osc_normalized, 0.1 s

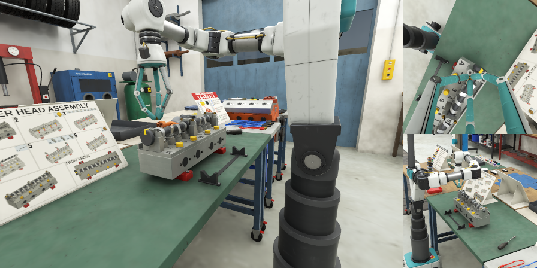R 428 91 1004, 0 0 -100, 100 5 0, 5, tips 0 -9 199, 8 5 199, -7 5 199. Base. Camera -12 522 1083, 53 -82 -23, -84 -54 -4

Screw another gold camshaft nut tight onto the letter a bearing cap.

[0.001, 0.001, -0.028, 0.000, 0.000, 0.000, 1.00, 0.000, 0.000, 0.000, 0.000, 0.000, 0.000, 0.000, 0.000, 0.000, 0.000, 0.000, 0.000]
